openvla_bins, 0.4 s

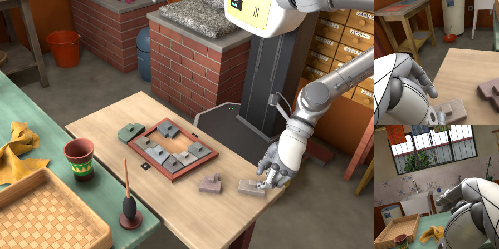R -153 -422 1078, 8 94 -34, -84 -12 -52, 104, tips 9 -10 133, 25 112 135, 7 113 135, -11 113 131. L 181 138 862, -46 65 60, 14 -62 77, 13, tips 16 -30 123, 18 -71 123, 7 -47 80, -11 -44 71. Camera 1365, 4 -78 -63

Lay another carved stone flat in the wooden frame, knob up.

128 128 128 128 128 128 255 128 128 128 128 128 128 128 128 128 128 128 128 117 137 137 130 129 127 25 128 126 128 128 129 127 128 128 128 128 128 128
